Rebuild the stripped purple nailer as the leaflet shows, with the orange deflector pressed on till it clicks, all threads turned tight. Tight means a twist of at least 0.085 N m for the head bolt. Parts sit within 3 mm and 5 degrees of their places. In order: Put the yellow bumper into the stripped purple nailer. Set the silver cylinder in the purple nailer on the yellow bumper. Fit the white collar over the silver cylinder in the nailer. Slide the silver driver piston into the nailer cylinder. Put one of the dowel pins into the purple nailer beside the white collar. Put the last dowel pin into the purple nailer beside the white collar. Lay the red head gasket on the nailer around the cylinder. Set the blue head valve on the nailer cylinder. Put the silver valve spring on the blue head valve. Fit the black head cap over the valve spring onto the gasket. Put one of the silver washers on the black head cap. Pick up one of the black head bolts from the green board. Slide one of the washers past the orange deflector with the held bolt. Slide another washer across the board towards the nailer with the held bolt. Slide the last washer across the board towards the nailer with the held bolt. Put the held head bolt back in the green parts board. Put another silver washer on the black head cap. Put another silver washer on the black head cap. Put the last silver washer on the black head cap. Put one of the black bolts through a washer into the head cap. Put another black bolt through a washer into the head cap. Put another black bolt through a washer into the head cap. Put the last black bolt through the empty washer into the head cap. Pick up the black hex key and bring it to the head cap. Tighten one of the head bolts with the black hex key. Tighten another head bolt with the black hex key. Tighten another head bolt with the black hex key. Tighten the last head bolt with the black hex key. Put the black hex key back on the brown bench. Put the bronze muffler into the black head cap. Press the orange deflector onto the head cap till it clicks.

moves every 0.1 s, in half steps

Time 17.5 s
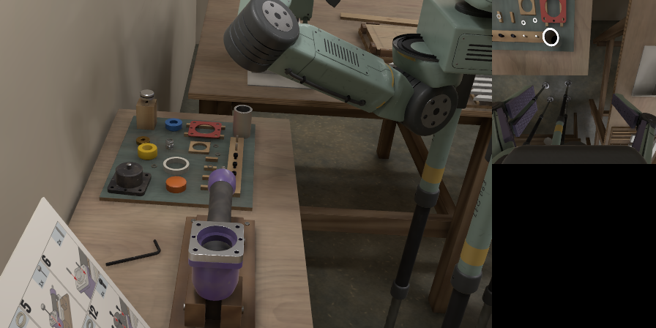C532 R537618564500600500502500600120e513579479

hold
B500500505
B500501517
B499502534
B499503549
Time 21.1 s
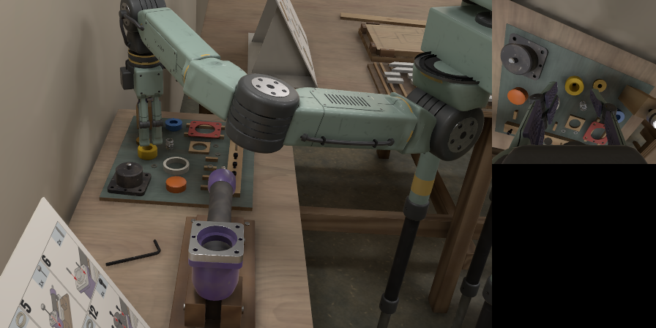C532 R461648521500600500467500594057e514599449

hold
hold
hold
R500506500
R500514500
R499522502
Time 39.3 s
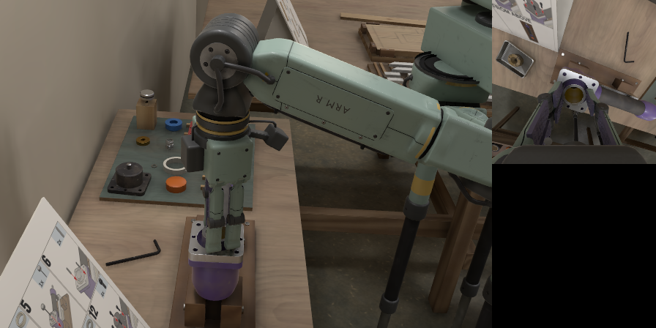C532 R499620408500600500467500594039e585586399

hold
R500500500500500500512
hold
hold
hold
hold
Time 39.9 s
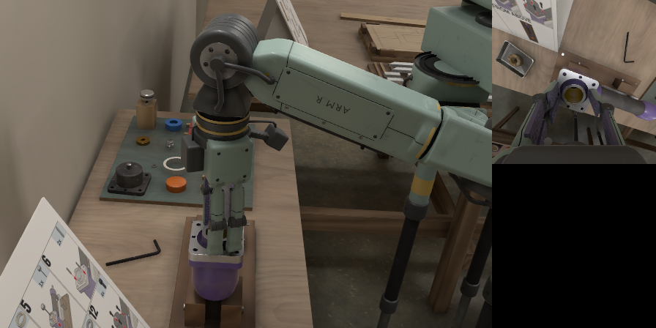C532 R499620408500600500467500594052e585586399

hold
R500496500
R500486500
R500476504500500500518
R497470512
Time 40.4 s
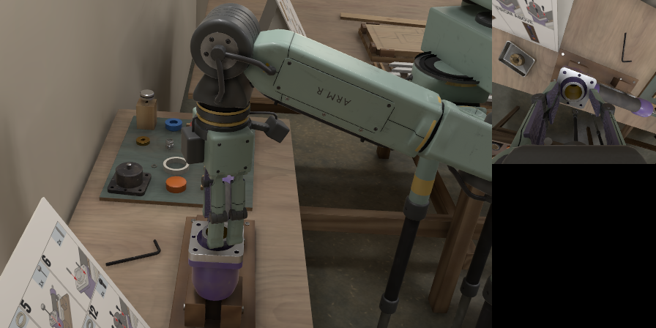C532 R499617408500600500467500594056e585585399

R493474529500496500500
R490480553500494500500
R483488577500490500500
R480496594500488500500
R478502605500488500500
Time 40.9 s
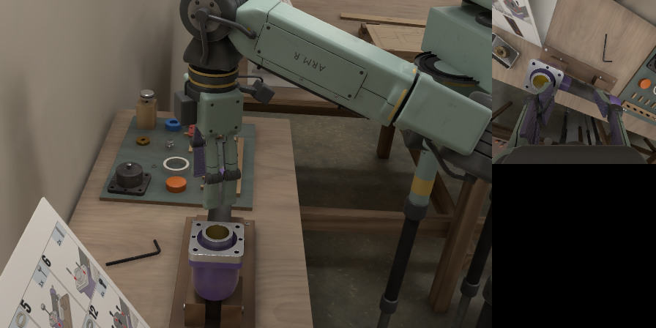C532 R495613427500600499460501592070e579580402

R478506607502488501500e458478521
R477508609503488499500e456476524
R478508607501488498500
R478510607500488500500
R477510609502488501500e437498528
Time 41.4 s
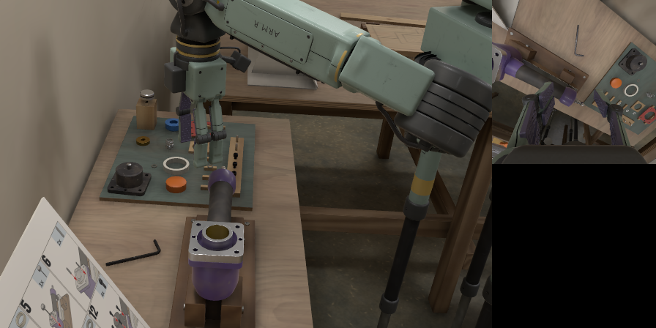C532 R489615456500600499450501586070e565574409

R477510606502488501500e427512529
R477510606502488501500
R477512606502488501500e427506543
R477512609502488501500e422516547
R477520606502488501500e426512552
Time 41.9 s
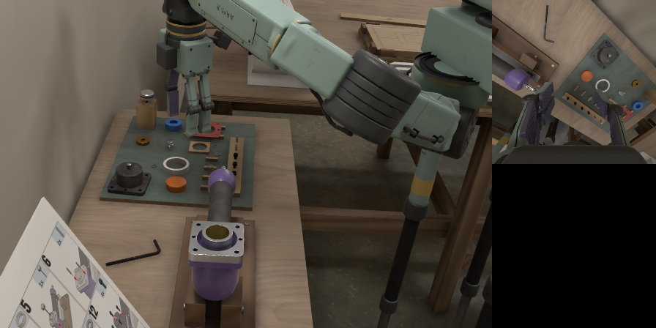C532 R482619485500600500440500580070e545576420

R479530603500488500500
R480544597502488501500
R482560583502490501500e442532541
R486576567502492501500e444556531
R488590552502494501500e456558520
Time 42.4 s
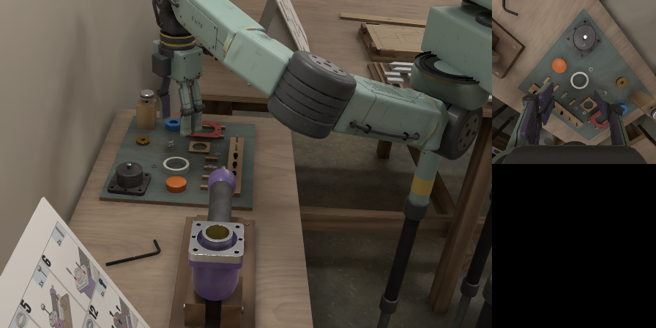C532 R478634507500600500433501574070e529582432

R494588532
R499572513
R500554504
R500536500
R500522500
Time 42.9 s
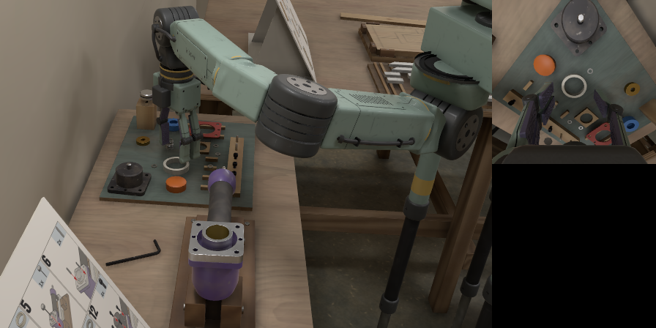C532 R477650510500600500432500573070e524591433

R498510499
hold
hold
hold
R500510500500498500500
R500522500
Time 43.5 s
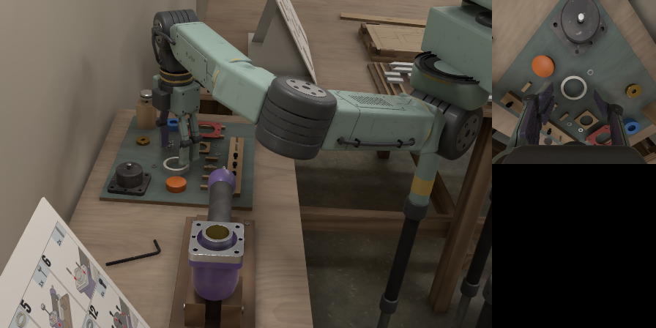C532 R477651510500600500432500573070e524592433

R500526500
R500522500
R500516500
R500512500
hold
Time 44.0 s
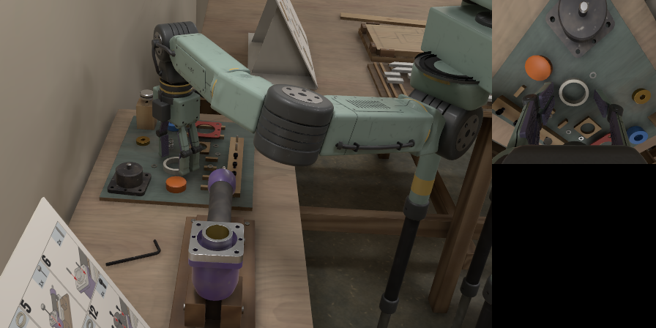C532 R477657510500600500432500573070e524594433

hold
R500500500500500500474
hold
hold
hold
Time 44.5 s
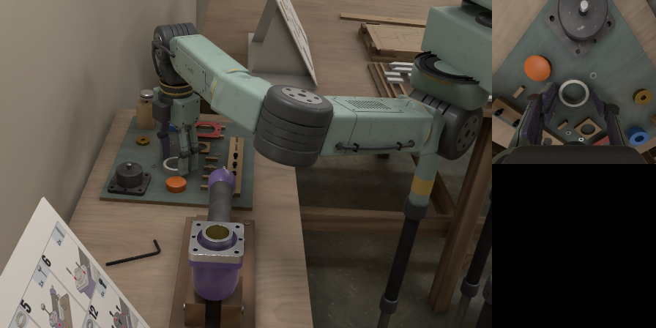C532 R477657510500600500432500573059e524595433

hold
hold
hold
R500500500500500500491
hold
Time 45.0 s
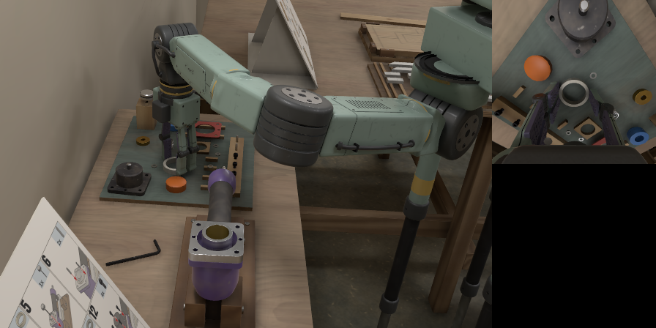C532 R477657510500600500432500573051e524595433

hold
hold
hold
R500490500
R500478500
R500460500
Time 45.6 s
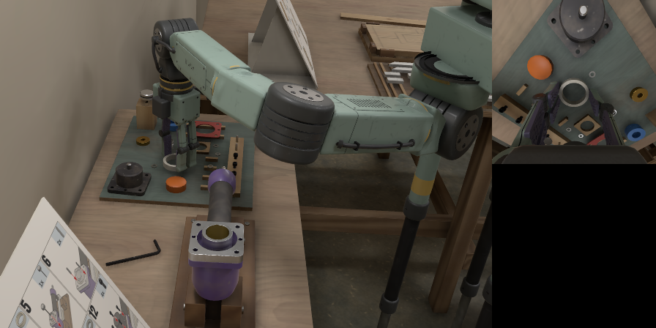C532 R477654510500600500432500573050e524594433

R500444500
R500424496
R503408488
R507404467
R511408445
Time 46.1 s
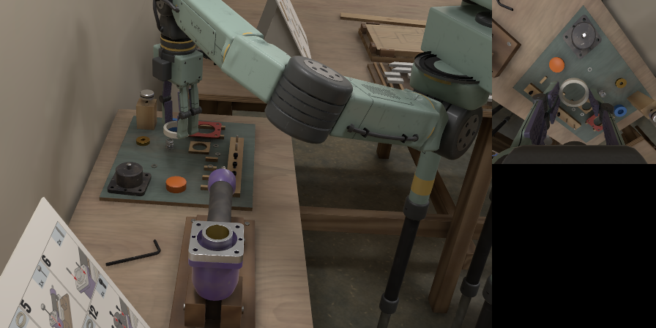C532 R478631505500600500432499573050e528584432

R515422424
R520442410
R520458399
R523466391
R524476389
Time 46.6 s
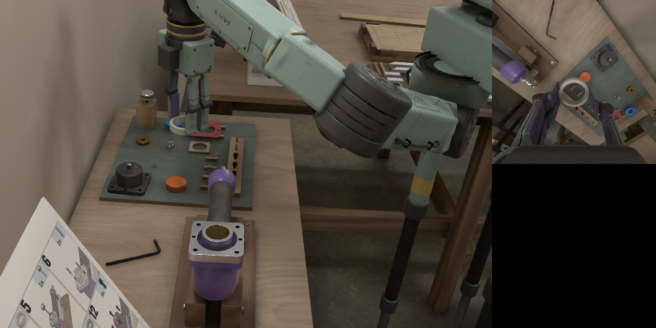C532 R484618480499600501432499573050e543580419

R523482391
R521484390
R523484386
R524484389
R523482386e572488473
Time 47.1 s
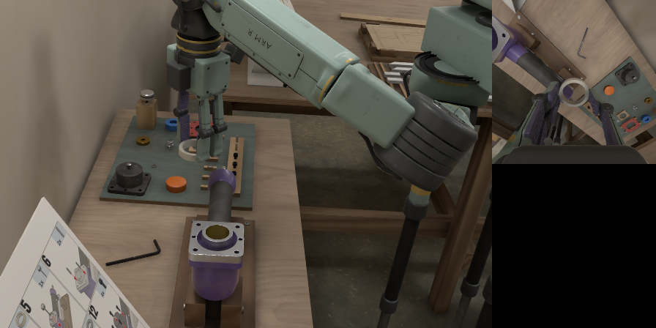C532 R490613450500600501432499573050e560584406

R522482388e574474481
R524482389e566486483
R523486391e551504483
R524490389e551494490
R520494399e550482496
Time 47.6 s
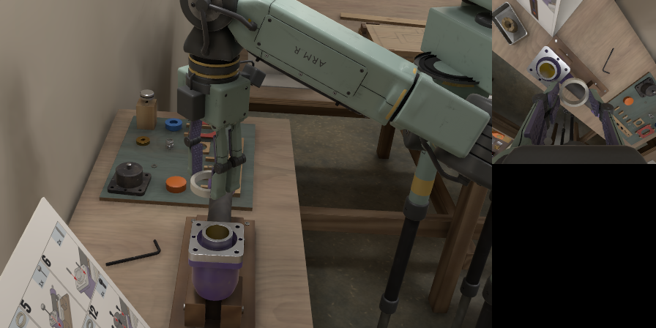C532 R497609421500600501432499573050e577581402

R519500412497500501500e538490496
R513510435
R510522454
R504526479
R502524494
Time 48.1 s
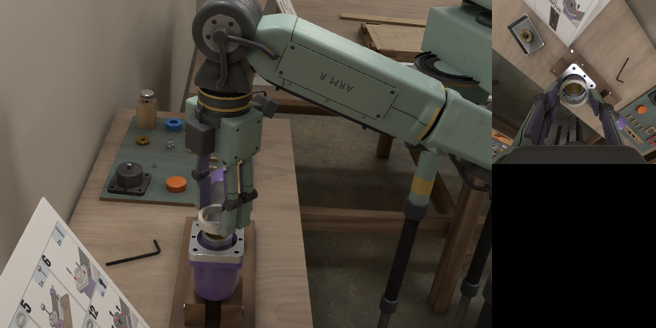C532 R499613408500600500432500573050e584582400

R499514502
R499506502
hold
R500500500
R500500500
R500506500
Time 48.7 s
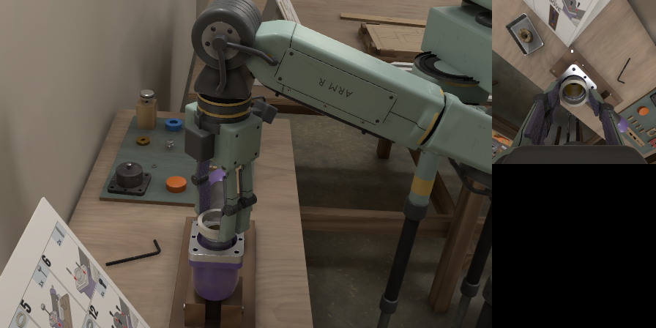C532 R499615408500600500432500573050e584583400

R500512500
R500516500
R500516500
R500514500
R501514498
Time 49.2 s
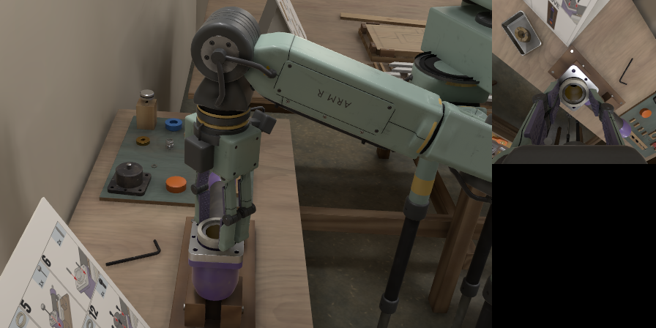C532 R499619408500600500432500573050e585585399

R501514498
R500512500
R500506500
R500502500
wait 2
R500500500500500500512
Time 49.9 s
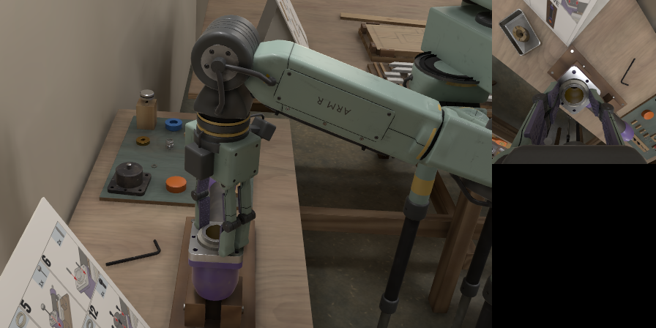C532 R499621408500600500432500573050e585586399

hold
hold
hold
hold
hold
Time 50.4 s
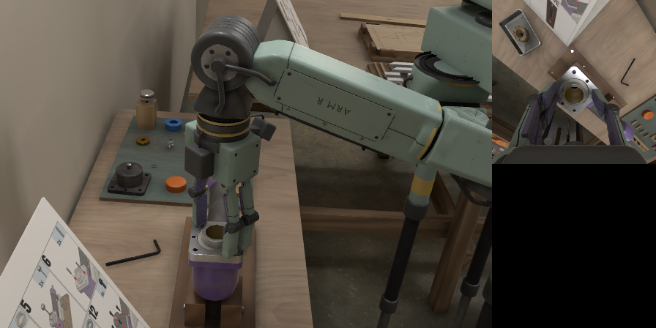C532 R499621408500600500432500573063e585586399

R500496500
R500486500
R498478506500500500484
R494474517
R488476537
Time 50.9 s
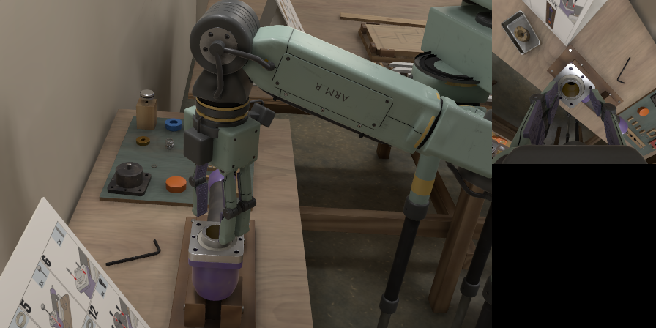C532 R498616410500600500432500573052e584584399

R483482560
R480490580
R474494595
R469498606
R469502604e449480524
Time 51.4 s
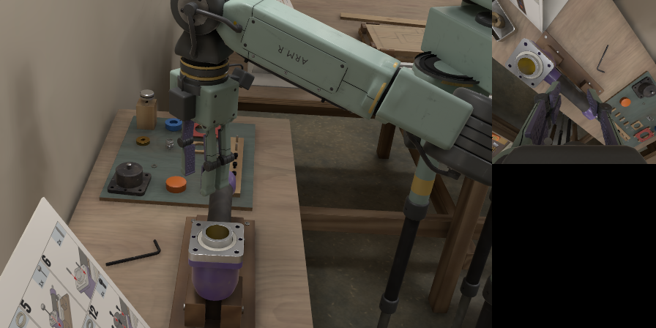C532 R492614434500600499432501573047e574580403

R471506605e447480527
R469506606e443482530
R469504606
R471504605
R469506606
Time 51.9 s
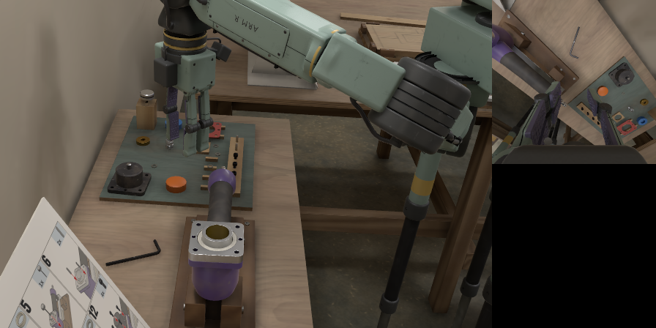C532 R483616462500600499432501573047e558575412

R471506605e428504542
R471506605e422518543
R471506605
R469506606
R471504605
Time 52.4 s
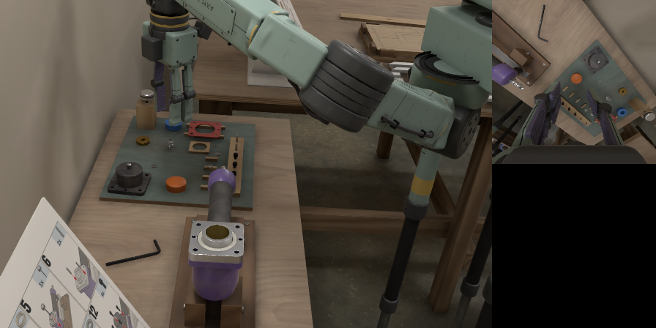C532 R475617490500600499432501573047e538576426

R471504605
R469506606
R469506606
R468506608
R469506606
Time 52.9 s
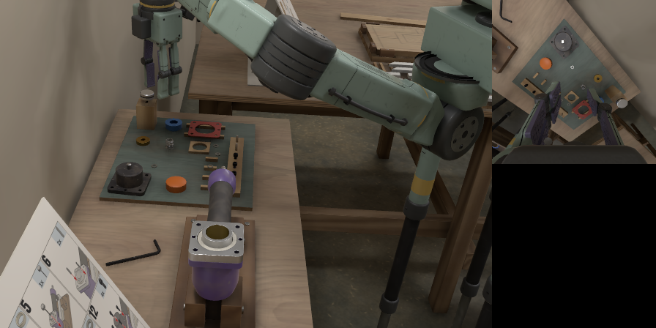C532 R467619519501600499432501573047e523575447

R471506605
R471508605
R469514606
R469522599
R473526587
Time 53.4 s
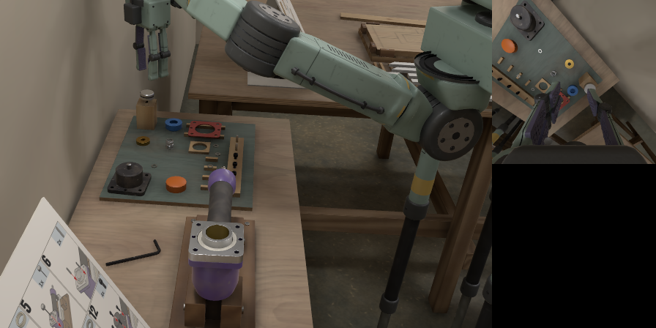C532 R459622546501600499432501573047e513579474

R478534571
R487542546
R492540523
R496532507
R499520502
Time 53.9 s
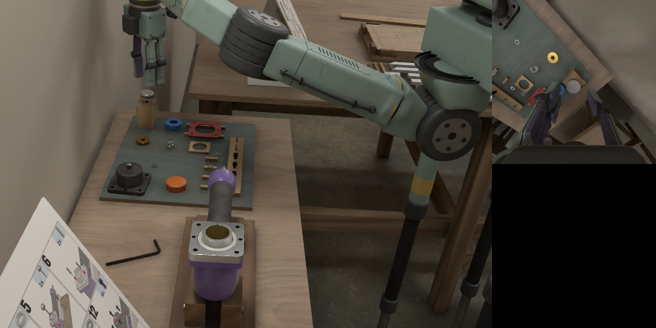C532 R457632555500600499432500573047e511584485

R498510499
hold
hold
hold
R501506498
R501516498
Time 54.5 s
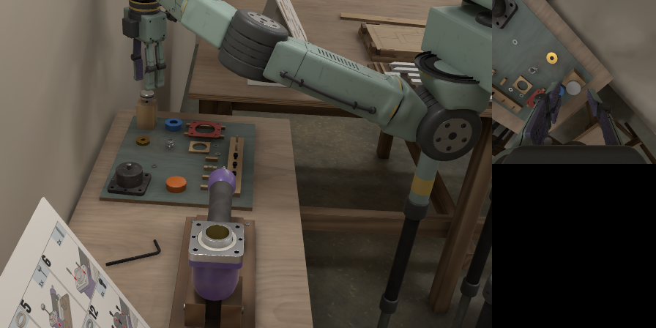C532 R457633555500600500432500573047e510585484

R501524498
R501526498
R500522500
R500516500
R500510500
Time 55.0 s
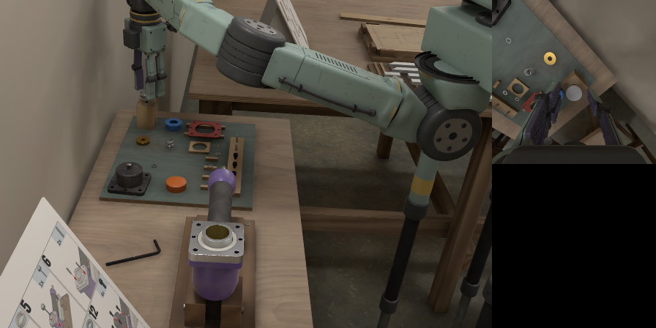C532 R457639555500600500432500573047e509588482

R500508500
hold
R500502500
R500500500500500500474
hold
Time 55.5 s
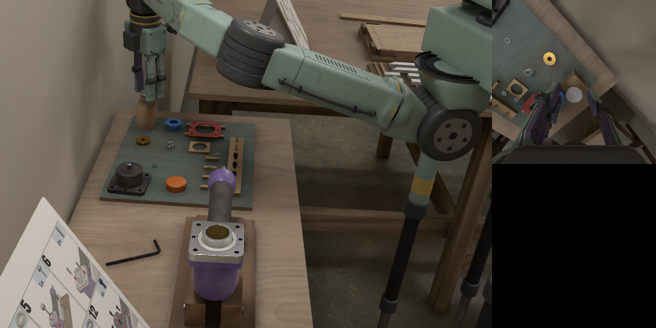C532 R457640555500600500432500573045e509588482

hold
hold
hold
hold
hold
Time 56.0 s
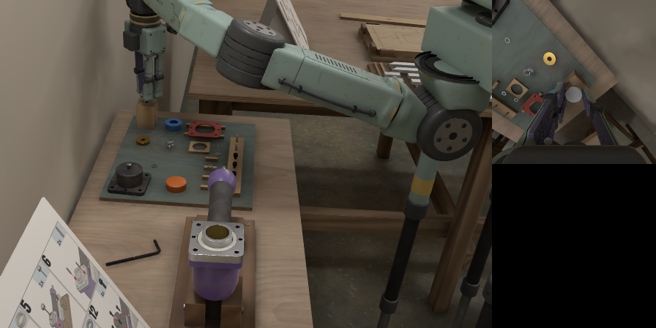C532 R457640555500600500432500573029e509588482

hold
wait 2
R500490500
R500480500
R500468500
R500460500
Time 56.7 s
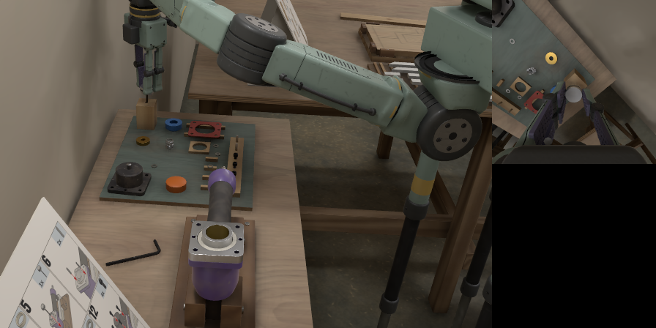C532 R457635555500600500432500573029e510586483

R500454500
R500452500
R500452500
R501452498
R505448489
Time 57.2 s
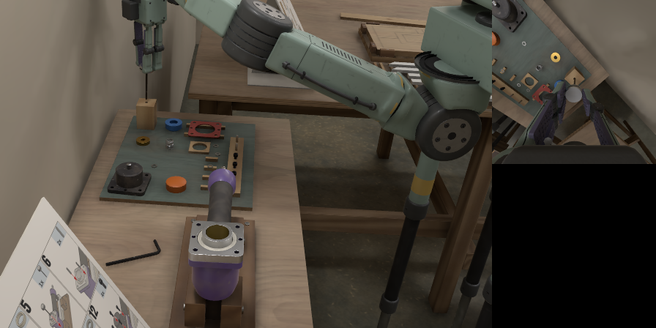C532 R457622555500600500432500573029e512581486

R507442474
R513442447
R521448423
R525458406501500498500e526468412
R529468400
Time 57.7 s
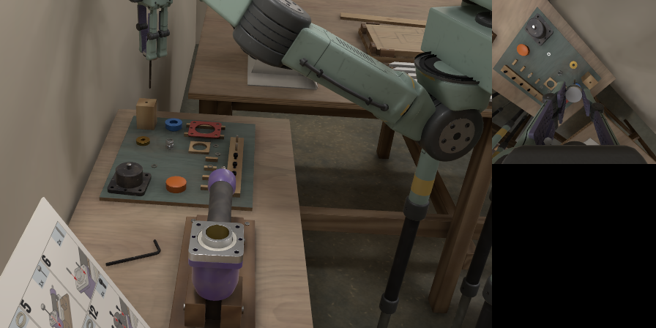C532 R462608536499600500432499573029e516573472

R529476395
R529482395
R529486392
R531488389
R531488389
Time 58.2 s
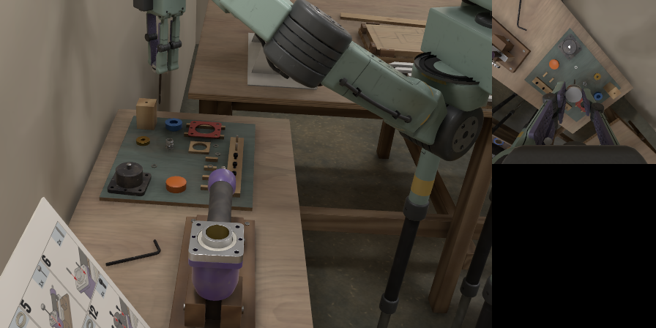C532 R470604508499600501432499573029e527570446

R531488394
R530488391
R530488391
R531486394e560500436
R530486391
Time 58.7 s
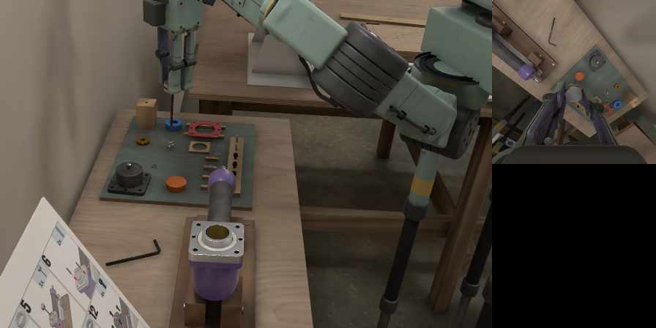C532 R478600480500600500432499573029e542570427

R530486391
R530488391
R529488392
R530488391
R530486391
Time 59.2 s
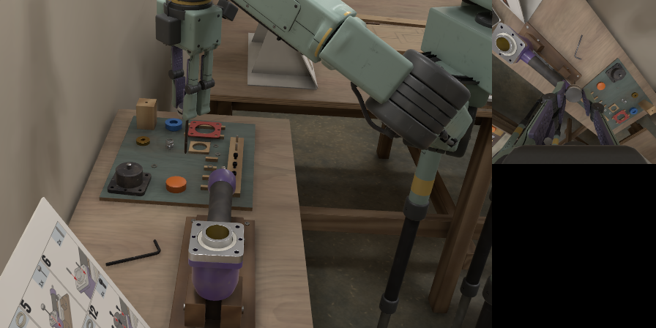C532 R487597451500600501432499573029e558573413

R531486394
R531488394e553506473
R529490392e556498479
R531490394e555492485
R530494398e551494488
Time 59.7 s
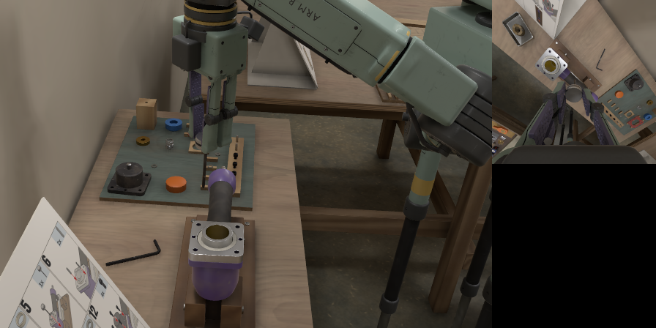C532 R494594425500600501432499573029e572575406

R525500409e543498489
R520508425e531504492
R513520451
R507534474
R502552489
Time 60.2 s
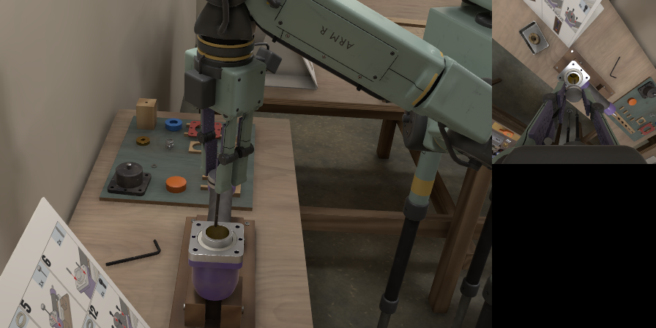C532 R499598408500600500432500573029e580577404

R499564497
R500560500
R500548500e517510492
R501536503e520496499
R500526500e516492501
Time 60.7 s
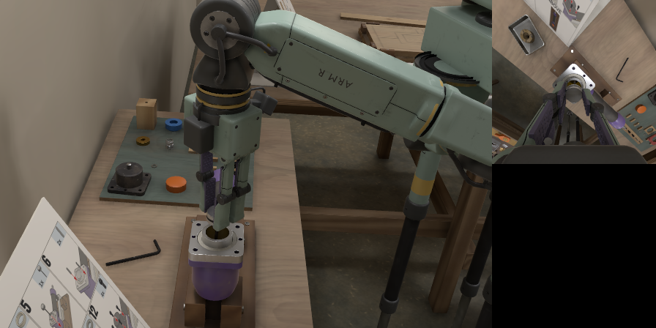C532 R499613408500600500432500573029e584581401

R500514500e509496501
hold
hold
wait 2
R500506500
R500512500
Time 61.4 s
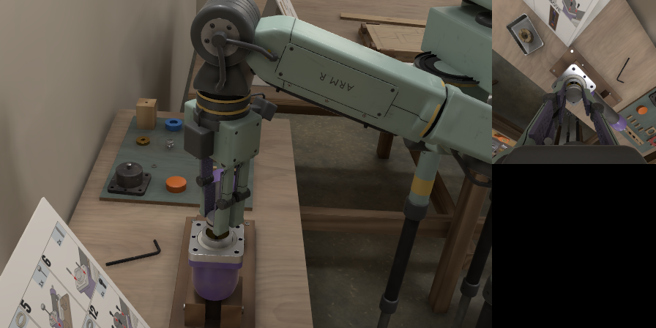C532 R499614408500600500432500573029e585581401

R500516500
R500514500
R500514500
R500512500
hold
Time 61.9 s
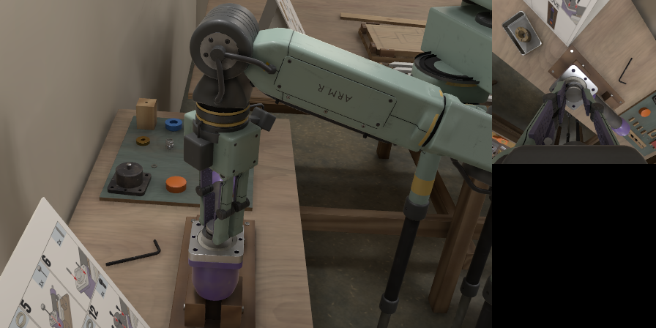C532 R499618408500600500432500573029e585583400

hold
R500500500
hold
R500500500500500500512
hold
hold
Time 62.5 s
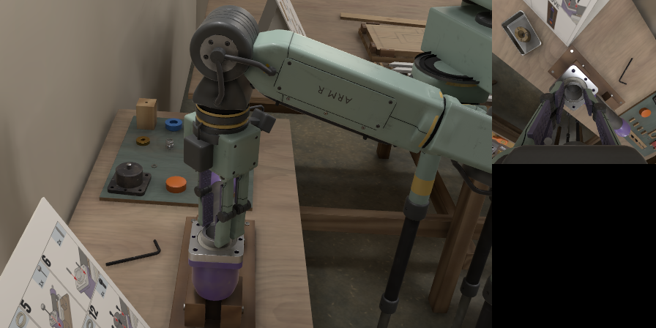C532 R499618408500600500432500573038e585583400

hold
R500498500
R500490500
R500482500499500502475
R500474507
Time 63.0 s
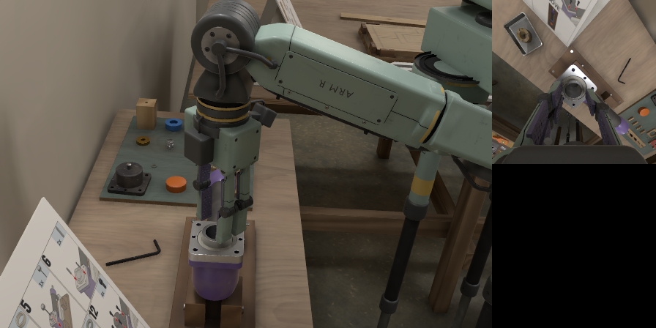C532 R499615408500600500432500573039e585582400

R503472518500500500500
R503478543
R504488564500502500500
R504496586
R507502600501504498500
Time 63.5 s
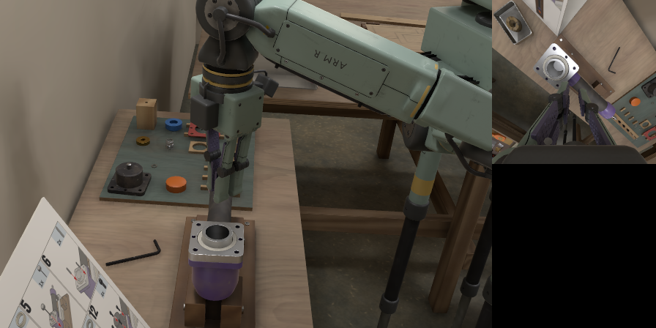C532 R500612424499600499432500574016e584578402

R509508608
R508512610e480482513
R507512611502502501500e476478515
R507512611502504501500e468480517
R508514610e452500512
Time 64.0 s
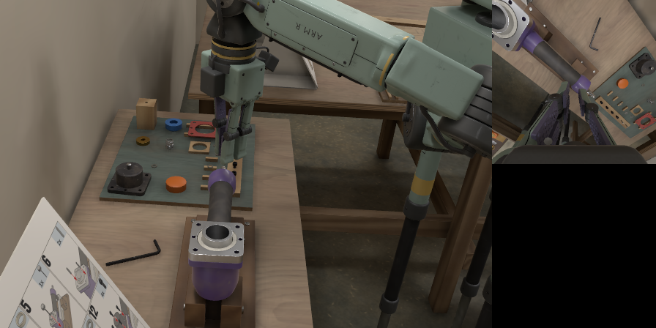C532 R502615453499600499434500576016e578573405

R508514610501504498500e438512512
R506514609
R508514610503502499500e432504525
R508514610503502499500e425510528
R508514610503504499500e422508536
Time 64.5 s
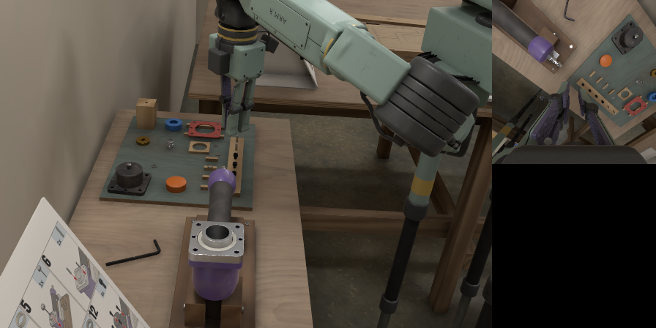C532 R504618482500600500436500577016e560575411

R506514609e415514543
R508516610502504501500e417508551
R507520607e417514556
R507526604502502501500e418520561
R507540600e427516565
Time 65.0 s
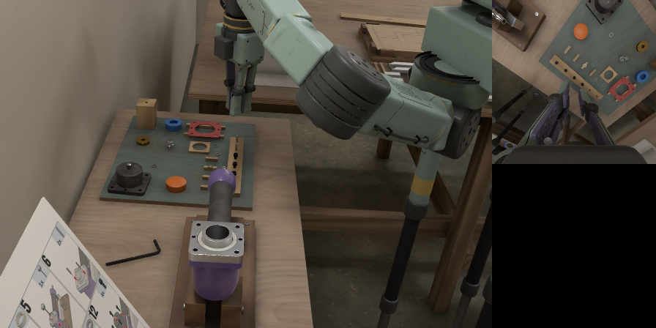C532 R506624511500600500438500579016e537578425

R505552591500502500500
R504564574e443532551
R502574556502502501500e446558536
R501574532
R501560513
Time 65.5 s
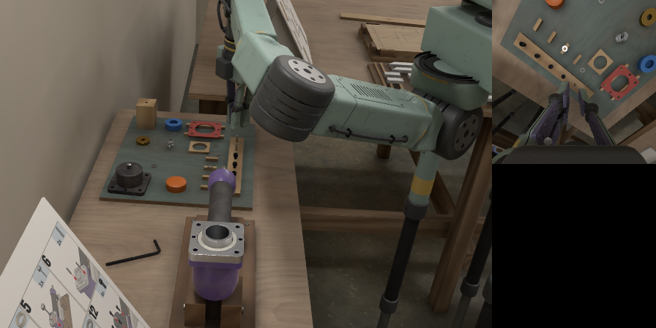C532 R506642526500600499439501579016e523586438

R501542503
R500528500
R500516500
hold
hold
hold
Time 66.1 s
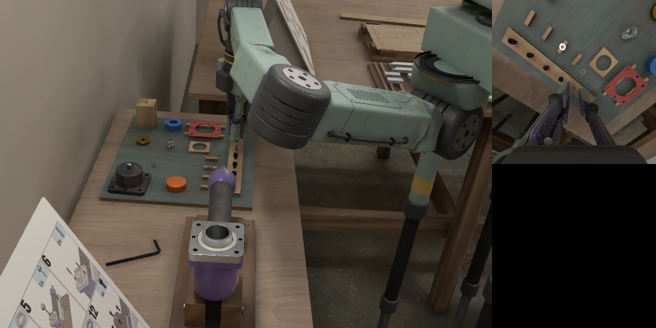C532 R507647526500600500439500579016e522590438

R498508499
R498516499
R499522502
R499522502
R500520500
